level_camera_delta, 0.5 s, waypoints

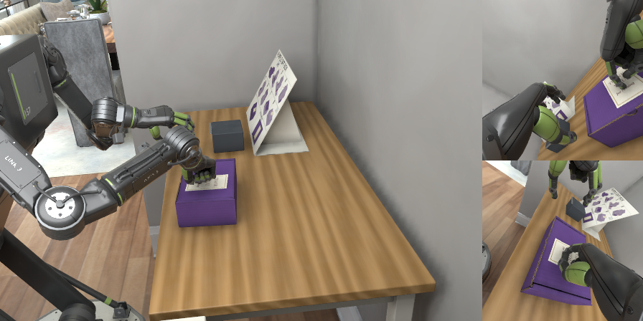R -156 614 1047, 1 100 2, 18 -2 98, 0, tips 32 78 94, 23 104 123, 6 40 64, -10 38 59, -22 37 55. L -214 527 1215, 44 82 37, -87 49 -3, 70, tips 15 -4 125, 24 -89 125, 6 -89 125, -10 -40 66, -22 -39 60. Base. Camera 701, -3 45 89, 100 6 0

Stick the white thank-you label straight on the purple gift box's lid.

R493508498497499502500t501500500i508496500m500500500r500500500l500500500 L499485540501500500499t500499500i500500500m500500500r500500500l501500500 B500500500
